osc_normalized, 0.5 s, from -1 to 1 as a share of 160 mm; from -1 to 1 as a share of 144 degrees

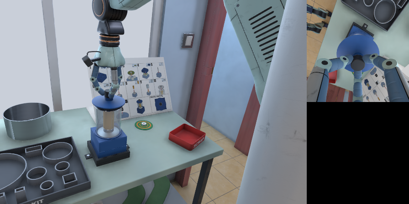R 501 173 242, -1 0 -100, 100 5 -1, 23, tips 0 -20 146, 17 10 146, -17 10 146. Camera -107 358 503, 79 -46 -41, -46 -88 10

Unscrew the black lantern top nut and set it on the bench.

[0.003, -0.001, 0.000, 0.001, -0.001, 0.444, 0.88, 0.000, 0.000, 0.000, 0.000, 0.000, 0.000, 0.002, 0.010, 0.004]
